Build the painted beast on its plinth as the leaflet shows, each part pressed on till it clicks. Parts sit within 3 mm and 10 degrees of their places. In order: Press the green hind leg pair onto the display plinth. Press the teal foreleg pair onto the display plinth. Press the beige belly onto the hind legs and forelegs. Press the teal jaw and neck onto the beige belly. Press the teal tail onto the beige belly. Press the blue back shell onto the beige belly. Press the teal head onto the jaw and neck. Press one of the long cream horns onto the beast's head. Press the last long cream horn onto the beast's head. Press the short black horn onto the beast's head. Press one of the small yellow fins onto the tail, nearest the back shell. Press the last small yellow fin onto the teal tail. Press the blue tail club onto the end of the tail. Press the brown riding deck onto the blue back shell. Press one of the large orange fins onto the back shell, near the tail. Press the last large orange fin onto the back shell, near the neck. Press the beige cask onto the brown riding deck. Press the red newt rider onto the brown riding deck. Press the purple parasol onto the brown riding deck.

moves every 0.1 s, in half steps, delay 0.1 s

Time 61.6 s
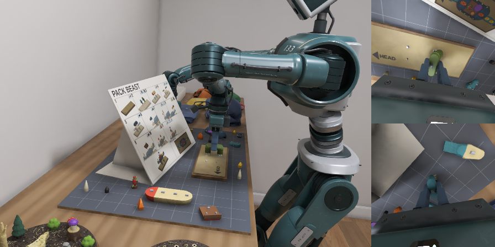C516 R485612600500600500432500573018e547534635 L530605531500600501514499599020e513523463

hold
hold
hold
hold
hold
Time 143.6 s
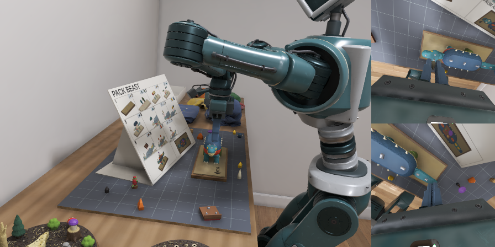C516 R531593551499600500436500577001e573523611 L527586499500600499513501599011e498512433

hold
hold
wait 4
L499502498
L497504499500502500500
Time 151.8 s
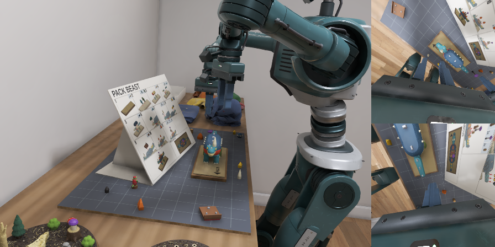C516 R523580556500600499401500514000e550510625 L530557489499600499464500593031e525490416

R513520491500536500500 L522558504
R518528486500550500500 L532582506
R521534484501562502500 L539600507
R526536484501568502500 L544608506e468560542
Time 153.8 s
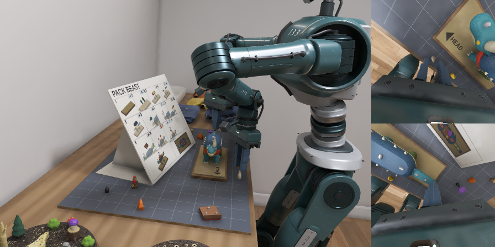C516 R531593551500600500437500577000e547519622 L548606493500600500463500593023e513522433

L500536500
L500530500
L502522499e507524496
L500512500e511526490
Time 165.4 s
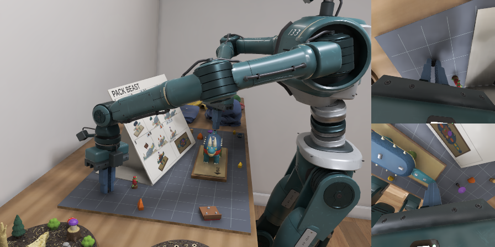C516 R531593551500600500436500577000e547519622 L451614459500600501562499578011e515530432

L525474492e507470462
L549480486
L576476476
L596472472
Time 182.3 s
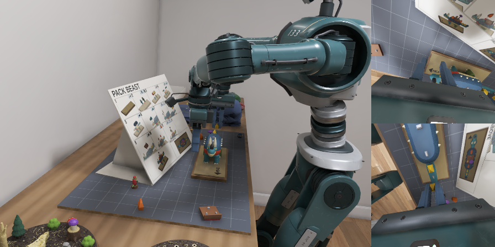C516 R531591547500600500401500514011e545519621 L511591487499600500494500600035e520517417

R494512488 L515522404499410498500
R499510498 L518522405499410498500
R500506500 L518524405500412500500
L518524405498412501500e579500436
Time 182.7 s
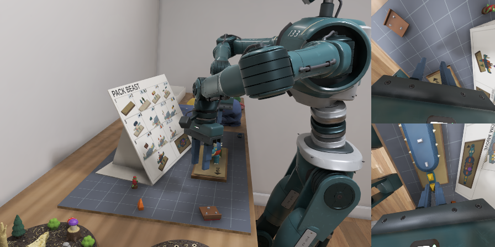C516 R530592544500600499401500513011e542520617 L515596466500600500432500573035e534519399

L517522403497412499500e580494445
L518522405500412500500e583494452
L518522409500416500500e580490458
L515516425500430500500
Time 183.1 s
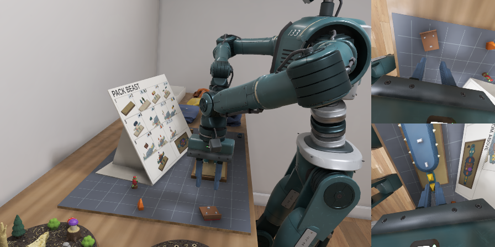C516 R530592544500600499401500513011e542520617 L519601445500600500401500515035e553519387

L509514443500448500500
L506516468500470500500
L502518487500488500500
L500514496
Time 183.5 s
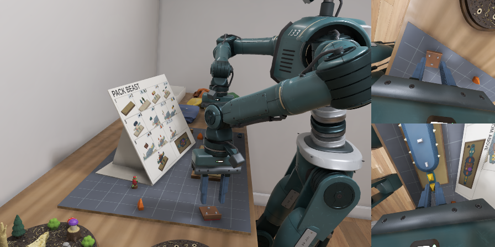C516 R530592544500600499401500513011e542520617 L521605435500600500402500481035e564517382

hold
hold
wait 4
R501502502
R501506502500498500500
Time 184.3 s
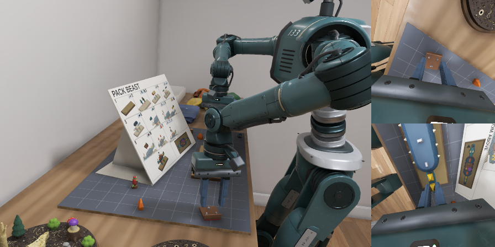C516 R530592544500600499401500513011e542520617 L521606435500600500402500481035e564518382

R500508500
R500506500
R500506500
R500508500
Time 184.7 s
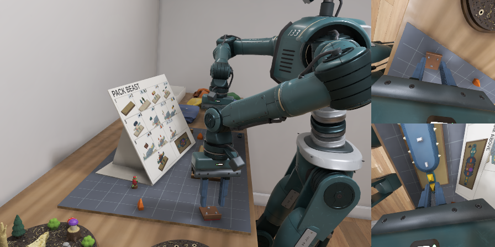C516 R530594544500600499401500512011e542520617 L521606435500600500402500481035e564518382

R500508500
R500506500
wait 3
R500510500
R500516500
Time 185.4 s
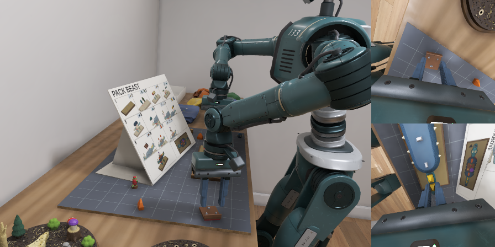C516 R530595544500600499401500512011e542521617 L521606435500600500402500481035e564518382

R500524500
R500528500 L498502501
R500528500
R500526500
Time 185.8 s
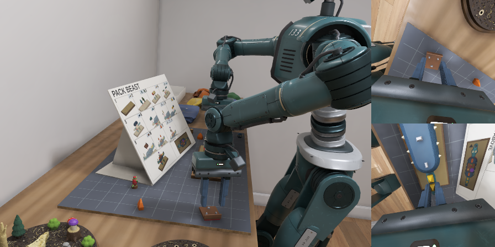C516 R530595544499600499401499512011e542521617 L521606435500600500402500481035e563518383

R500514500
R500502500
R500496500
R500494500
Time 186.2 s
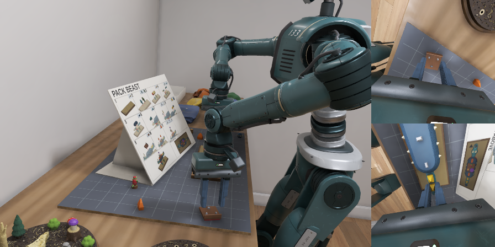C516 R530595544500600499401500512011e542521617 L521606435500600500402500481035e563518382

R500494500
R500494500
hold
hold
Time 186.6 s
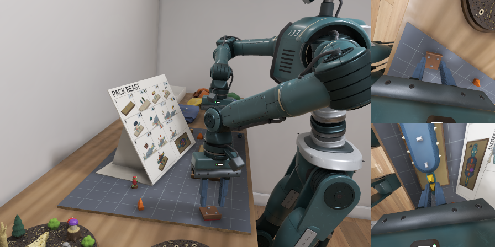C516 R530594544500600499401500512011e542521617 L521606435500600500402500481035e564518382

hold
R500502500
R500504500499500498510
R500502500500500500506
hold
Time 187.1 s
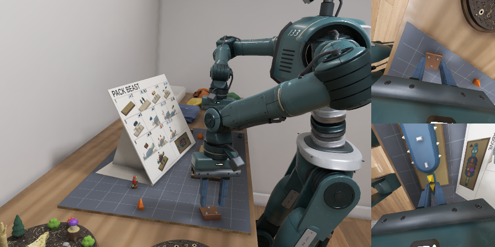C516 R530595544500600499401500512015e542521617 L521606435500600500402500481035e563518382

R502502499
R502500499
R500486500e499484503
R500468500
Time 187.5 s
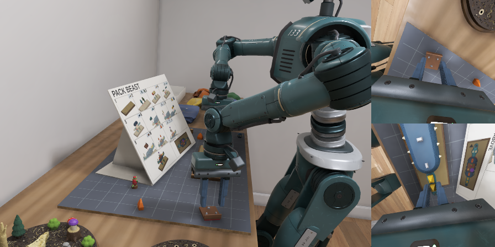C516 R530595544500600499401500512017e542521617 L521606435500600500402500481035e563518382

R502450504
R506438508499498498513
R517458525499494498500
R529490548500492500500
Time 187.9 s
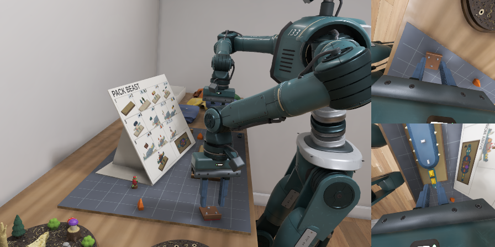C516 R530584545500600499401500512022e543515618 L521606435500600500402500481035e563518383

R542518573502488499500
R552536588502482499500
R561544595500480500500
R562546596500480500500
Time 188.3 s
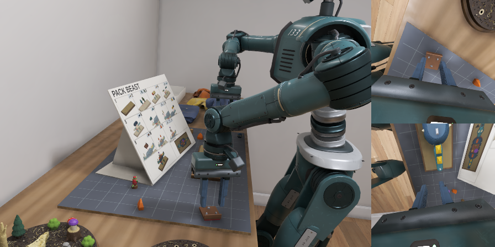C516 R539587560500600500400500502030e557516631 L521606435500600500402500481035e563518383

R562546596500480500500e631504560
R560546597500482500500e639502545
R558544594500482500500e640500531
R556542590500482500500
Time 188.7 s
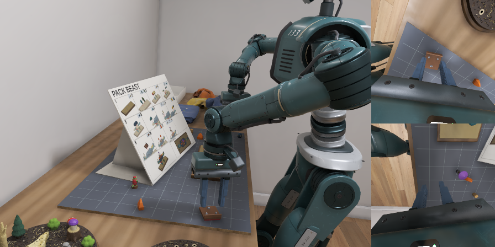C516 R552597582500600499401500487030e585518645 L521606435500600500402500481035e563518382

R546534575500484500500
R534528557502488499500
R519524533
R507522514
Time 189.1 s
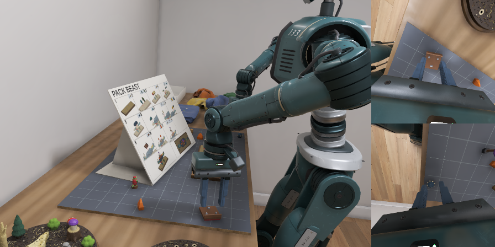C516 R563605599500600500403500475030e610517647 L521606435500600500402500481035e563518382

R500514504500498500500
hold
hold
hold
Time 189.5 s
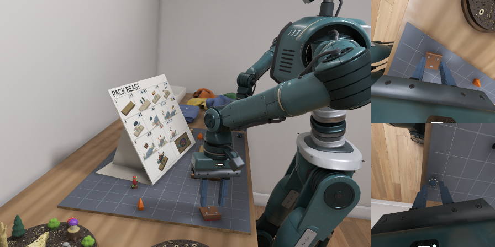C516 R564608601500600500404500474030e610517647 L521606435500600500402500481035e563518382

hold
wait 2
R500516500501504502500
R500532500
R500534500500502500500
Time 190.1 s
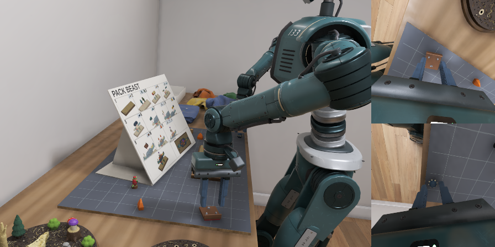C516 R564610601500600500403500475030e610517647 L521606435500600500402500481035e563518383

R500526500
R500516500
hold
hold
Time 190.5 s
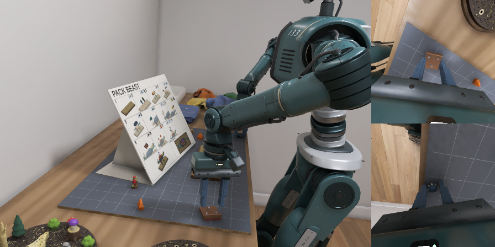C516 R564615600500600500403500476030e606518647 L521606435500600500402500481035e563518383

R498500501500500500470
hold
R500500500
hold
hold
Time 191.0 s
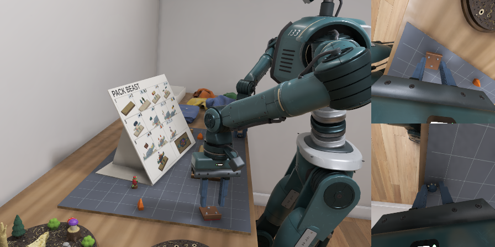C516 R564615600500600500403500476030e605518647 L521606435500600500402500481035e563518383

hold
hold
hold
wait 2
R500488500
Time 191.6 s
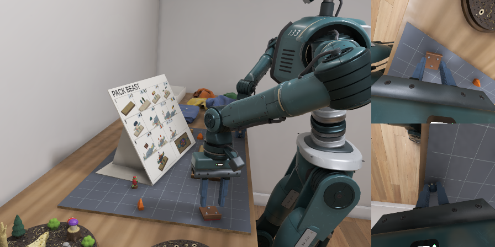C516 R564615600500600500403500476018e605518647 L521606435500600500402500481035e563518383

R498476496500502500500
R488474481500504500500
R476476463500508500500
R461472442499512498500
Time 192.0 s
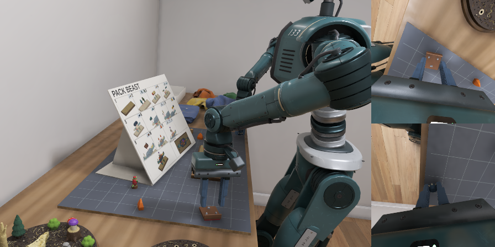C516 R563611599499600500403500477018e606518647 L521606435500600500402500481035e563518383

R448464426499516498500
R442460415500518500500
R439460410500520500500
R439460408500520500500
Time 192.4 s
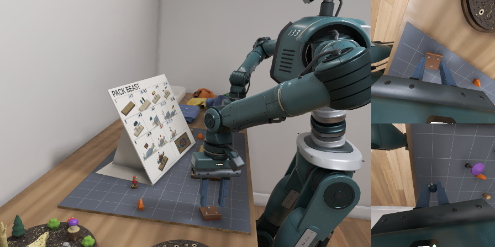C516 R552604583500600500401500489018e585521645 L521606435500600500402500481035e563518383

R439460408500520500500
R439460410500518500500
R442462415500518500500e406490436
R452468430498516501500
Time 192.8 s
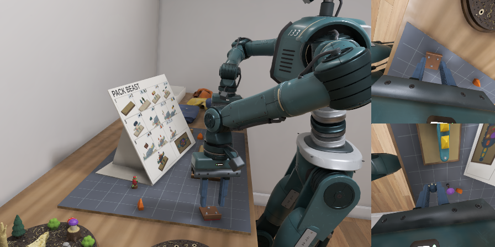C516 R539595562501600500400501504018e559522633 L521606435500600500402500481035e563518383

R467480450498510501500
R481496472498506501500
R492510489
R498512496
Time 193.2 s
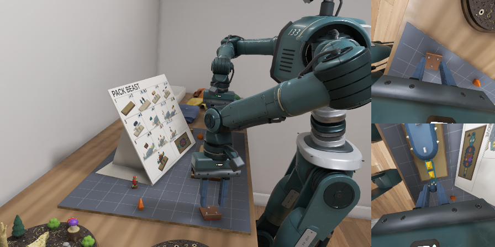C516 R531590551500600499401500513018e548521623 L521606435500600500402500481035e563517383

hold
hold
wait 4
R499502503502502499500
R500504504
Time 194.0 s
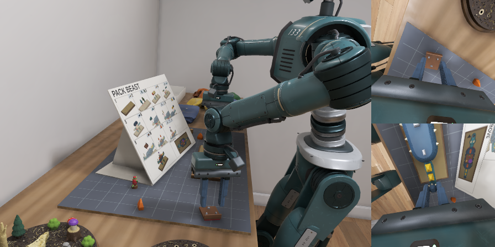C516 R531592550500600499401500513018e547522622 L521606435500600500402500481035e563517383

R501506502
R500508500
R500510500
R500508500
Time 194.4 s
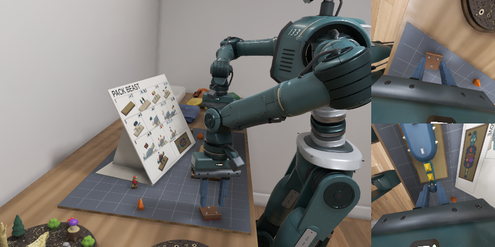C516 R531593551501600500401501514018e547522622 L521606435500600500402500481035e563517383

R500506500
R500506500
hold
hold
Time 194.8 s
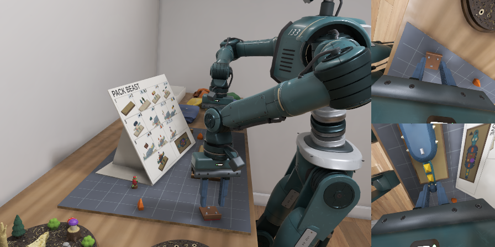C516 R531595551500600500401500514018e547523622 L521606435500600500402500481035e563517383

hold
R500510500
R500516500
R500522500
R500528500500500500500
R500528500
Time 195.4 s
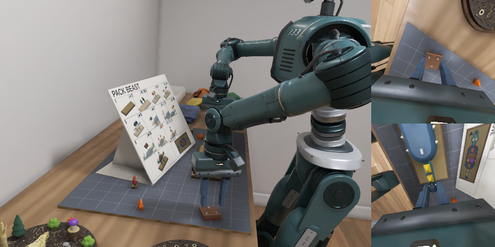C516 R530595551500600500401500514018e547523622 L521606435500600500402500481035e563517383

R500524500
R500512500
R500502500
R500496500
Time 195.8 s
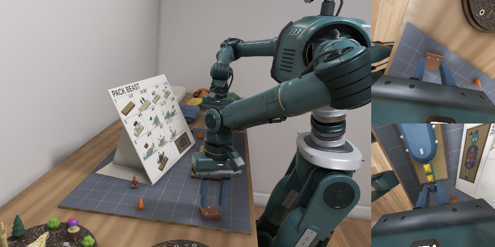C516 R530595551500600500401500514018e547523622 L521606435500600500402500481035e563518383

R500492500
hold
hold
hold
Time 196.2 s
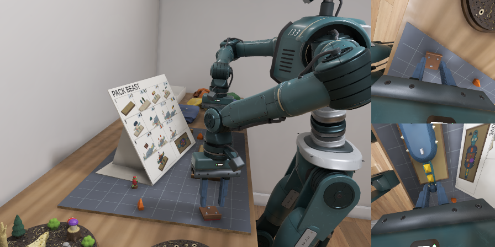C516 R530594551500600500401500514018e547523622 L521606435500600500402500481035e563518382

hold
hold
L499510503499500498500
L500520504
L500528504
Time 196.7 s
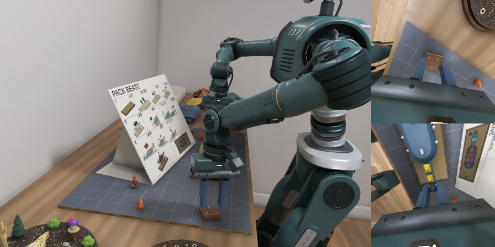C516 R530594551500600500401500514018e547523622 L521608435501600500402501481035e562518383

L501528502
L500518500
hold
hold
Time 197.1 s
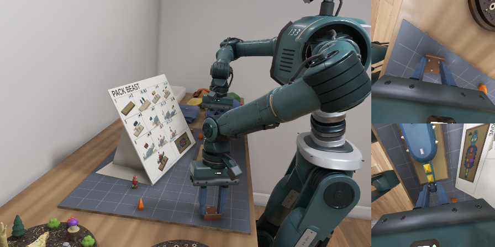C516 R530594551500600500401500514018e547523622 L521612436501600500402501481035e560519384

L500502500500500500497
hold
L502502499499500498497
hold
L500502500500500500497
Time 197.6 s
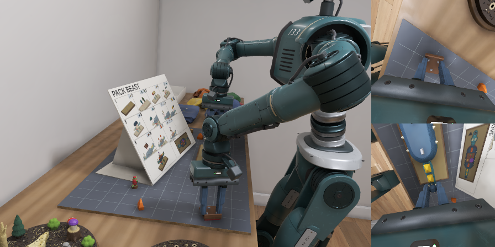C516 R530594551500600500401500514018e547523622 L521612436501600500402501481029e560519384

hold
hold
hold
R500502500
R500504500500500500510
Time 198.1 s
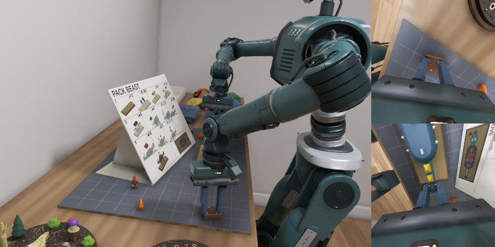C516 R530594551500600500401500514018e547523622 L521612436501600500402501481028e560519384

R500504500500500500506
hold
hold
R502498499 L499500498
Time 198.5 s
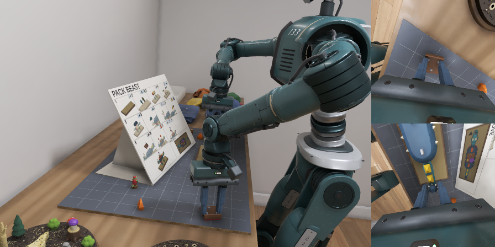C516 R530595551500600500401500514024e547523622 L521612436501600500402501481028e560519384

R502488499 L499488498
R500474500 L500470500
R499452503 L501444502
R498440505500496500497 L501428506500506500500
